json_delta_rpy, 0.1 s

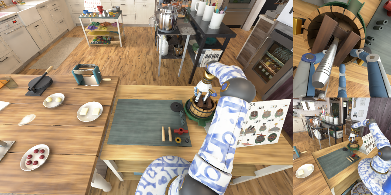R 619 -204 149, 0 0 -100, 14 99 0, 48, tips 0 -33 147, 27 16 147, -27 16 146. Base. Camera 19 153 795, 68 1 -74, 2 -100 0

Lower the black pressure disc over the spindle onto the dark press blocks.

{"arm": {"position": {"x": 0.0, "y": 0.0, "z": 3.0}}}
